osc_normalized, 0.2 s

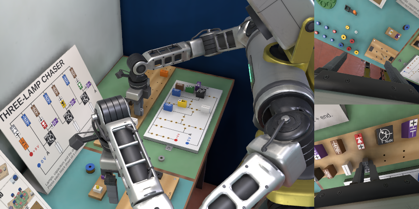R 442 -289 798, 0 0 -100, -25 -97 0, 15. L 408 206 1006, 0 0 -100, 0 -100 0, 110. Base. Camera 256 757 1704, 8 -77 -64, -99 -12 1

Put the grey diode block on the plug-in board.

[-0.001, 0.002, 0.110, 0.000, 0.000, 0.000, 1.00, 0.000, 0.000, 0.000, 0.000, 0.000, 0.000, -1.00, 0.000, 0.000, 0.000]
